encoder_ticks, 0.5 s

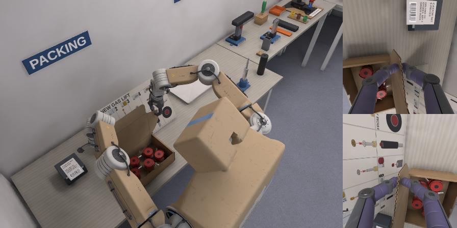R joints 117 14 -121 71 -68 18 -26, 544 -223 229, 25 -3 -97, -96 10 -25, 2, tips 0 -9 146, 0 9 147. L joints 111 -8 -129 38 -65 34 -43, 581 130 229, 25 -2 -97, 96 -10 25, 1, tips 0 8 147, 0 -9 148. Torso joints 475. Base. Camera -166 434 1276, 45 -50 -74, -77 -64 -4
3378,2208,671,2856,1278,2253,1747,2,0,-9,146,0,9,147,3310,1952,577,2485,1306,2439,1559,1,0,8,147,0,-9,148,475,0,0,2048

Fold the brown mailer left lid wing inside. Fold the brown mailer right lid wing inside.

3379,2209,671,2858,1278,2253,1748,0,0,6,137,0,-16,134,3310,1951,577,2485,1306,2439,1560,0,0,-10,137,0,15,133,475,0,0,2048
